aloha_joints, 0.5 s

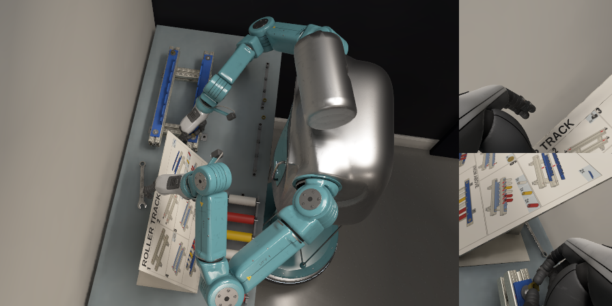R joints 47 38 -65 117 35 -66 30, 428 -77 869, 0 0 -100, 76 65 0, 2, tips 18 35 106, 19 58 107, 7 45 63. L joints 71 49 -32 134 64 -115 59, 419 236 1142, 0 0 -100, -100 0 0, 96, tips 15 12 123, 21 -106 124, 4 -106 125. Torso joints 328. Base. Camera 262 657 2365, 2 -42 -91, -99 -14 4
[1.233, 0.860, -0.560, 2.346, 1.123, -2.013, 1.038, 1.00, 0.015, 0.012, 0.123, 0.021, -0.106, 0.124, 0.004, -0.106, 0.125, 0.815, 0.662, -1.135, 2.048, 0.606, -1.145, 0.526, 0.02, 0.018, 0.035, 0.106, 0.019, 0.058, 0.107, 0.007, 0.045, 0.063, 0.328, 0.000, 0.000, 0.000]

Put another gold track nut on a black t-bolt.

[1.233, 0.860, -0.561, 2.347, 1.123, -2.013, 1.038, 1.00, 0.015, 0.012, 0.123, 0.021, -0.106, 0.124, 0.004, -0.106, 0.125, 0.815, 0.662, -1.135, 2.038, 0.609, -1.138, 0.519, 0.00, 0.019, 0.039, 0.103, 0.019, 0.054, 0.105, 0.007, 0.045, 0.063, 0.328, 0.000, 0.000, 0.000]
